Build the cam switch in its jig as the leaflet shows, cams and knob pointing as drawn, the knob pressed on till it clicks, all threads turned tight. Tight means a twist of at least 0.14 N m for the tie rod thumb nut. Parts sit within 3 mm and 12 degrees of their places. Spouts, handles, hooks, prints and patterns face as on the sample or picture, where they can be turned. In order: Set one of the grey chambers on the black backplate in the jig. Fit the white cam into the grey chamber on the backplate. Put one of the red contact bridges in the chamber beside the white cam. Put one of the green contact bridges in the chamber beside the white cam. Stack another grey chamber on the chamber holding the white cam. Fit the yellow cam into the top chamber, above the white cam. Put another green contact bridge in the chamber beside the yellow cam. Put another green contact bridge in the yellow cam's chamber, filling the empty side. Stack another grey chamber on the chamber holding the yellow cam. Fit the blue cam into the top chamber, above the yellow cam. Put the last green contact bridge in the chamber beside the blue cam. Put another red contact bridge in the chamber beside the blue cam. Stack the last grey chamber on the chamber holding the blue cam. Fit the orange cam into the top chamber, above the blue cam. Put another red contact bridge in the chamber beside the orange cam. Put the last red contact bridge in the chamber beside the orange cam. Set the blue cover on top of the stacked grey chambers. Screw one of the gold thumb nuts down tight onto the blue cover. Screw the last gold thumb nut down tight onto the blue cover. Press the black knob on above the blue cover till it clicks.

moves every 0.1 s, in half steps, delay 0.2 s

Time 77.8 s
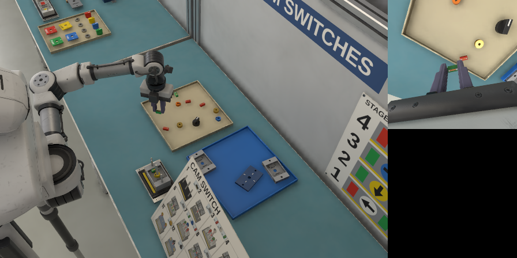C551 R464767490499600502597501477021e376721476

R505474388497462501500e508468497
R505474388497462501500e514466497
R505474388500464500500e519462497
R505476388500464500500e526456495
R507478389498462499500e532454495
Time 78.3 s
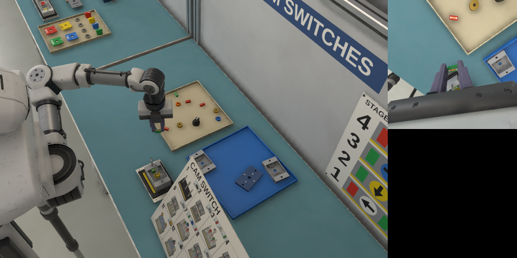C551 R465760461499600501599500511021e376713475

R507486391498462499500e537452493
R507498395498466499500e549474502
R506518408498470499500e553502512
R505538427498476499500
R502560458497486501500
